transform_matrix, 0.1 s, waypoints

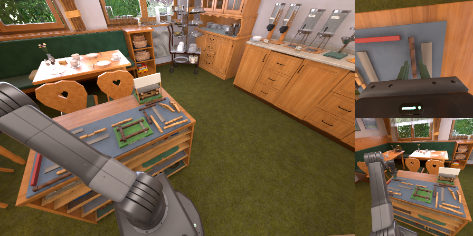R 638 344 822, 0 0 -100, 100 0 0, 26. Base. Camera -98 -42 1402, 61 -38 -70, -53 -85 0
matrix: 0.004 1.000 0.001 0.638 1.000 -0.004 0.001 0.344 0.001 0.001 -1.000 0.822; gripper: 0.026
base: 0.000 0.000 0.000

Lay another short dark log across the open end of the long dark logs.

matrix: 0.005 1.000 0.001 0.635 1.000 -0.005 0.001 0.340 0.001 0.001 -1.000 0.807
base: 0.000 0.000 -0.001
